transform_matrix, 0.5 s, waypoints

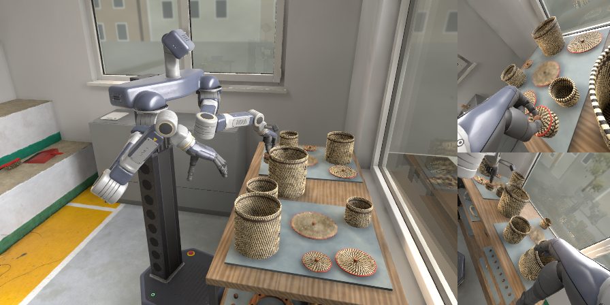R 360 -280 262, 2 3 -100, 71 70 3, 96, tips 15 -12 123, 21 106 124, 4 106 125, -13 107 122, -28 104 102. L 368 338 124, 1 3 -100, -26 -97 -3, 2, tips 15 -33 124, 16 -56 125, 7 -45 62, -10 -43 56, -22 -42 51. Base. Camera 884 -1095 752, -43 81 -39, 88 47 -1
right matrix: -0.705 0.709 0.021 0.360 0.709 0.705 0.026 -0.280 0.004 0.033 -0.999 0.262; gripper: 0.096; thumb: 0.015 -0.012 0.123; index: 0.021 0.106 0.124; middle: 0.004 0.106 0.125; ring: -0.013 0.107 0.122; little: -0.028 0.104 0.102
left matrix: 0.967 -0.255 0.008 0.368 -0.255 -0.966 0.031 0.338 0.000 -0.032 -0.999 0.124; gripper: 0.002; thumb: 0.015 -0.033 0.124; index: 0.016 -0.056 0.125; middle: 0.007 -0.045 0.062; ring: -0.010 -0.043 0.056; little: -0.022 -0.042 0.051
base: 0.000 0.000 0.000

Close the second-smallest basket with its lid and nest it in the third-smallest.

right matrix: -0.705 0.709 0.020 0.360 0.709 0.705 0.027 -0.279 0.005 0.033 -0.999 0.262
left matrix: 0.869 -0.495 0.022 0.407 -0.495 -0.868 0.024 0.352 0.007 -0.032 -0.999 0.162; gripper: 0.000; thumb: 0.017 -0.048 0.119; index: 0.018 -0.042 0.120; middle: 0.007 -0.045 0.063
